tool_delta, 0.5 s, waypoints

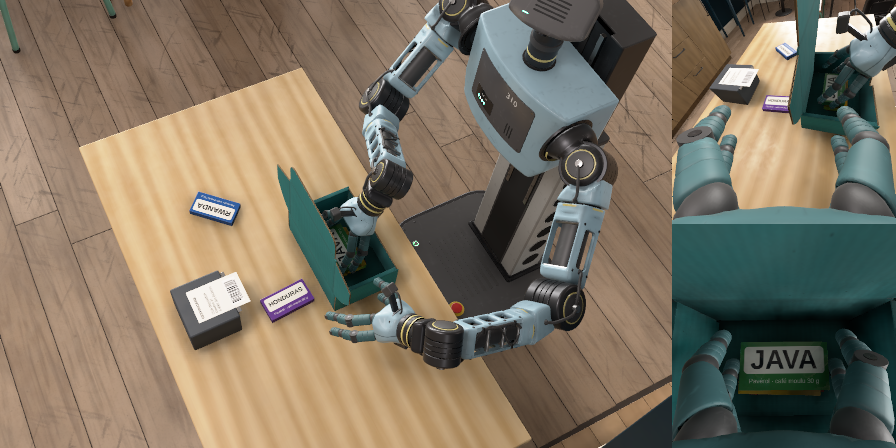R 53 1504 812, -49 84 -25, -45 0 89, 110, tips 19 -63 132, 19 62 132, -19 60 133, -19 -61 133. L 93 1379 610, -62 56 55, 74 18 65, 111, tips 19 63 131, 19 -64 131, -19 -64 131, -19 64 131. Base. Camera 1567, 3 87 50, 100 -4 0

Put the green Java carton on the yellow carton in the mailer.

R515500456500500500483t500504501i500493502m500496500r500505500 L500500500500500500499t500501500i500500500m500499499r500500501 B500500500
